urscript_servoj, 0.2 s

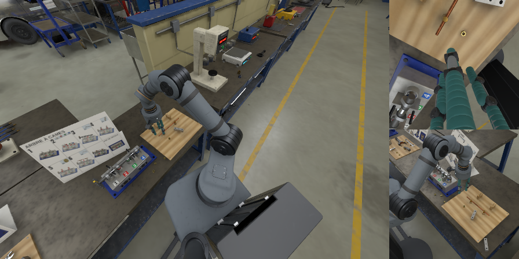R joints 48 -75 44 89 -14 55 6, 536 74 152, -1 0 -100, 12 -99 0, 46. Torso joints 834. Base. Camera 2 131 847, 49 -30 -81, -52 -85 0
servoj([0.8422, -1.3142, 0.7725, 1.5573, -0.2470, 0.9529, 0.0999])
rq_move(163)
set_torso([0.834])
set_base([0.000, 0.000, 0.0000])

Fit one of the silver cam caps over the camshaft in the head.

servoj([0.8881, -1.2438, 0.7846, 1.5673, -0.2452, 0.9237, -0.2211])
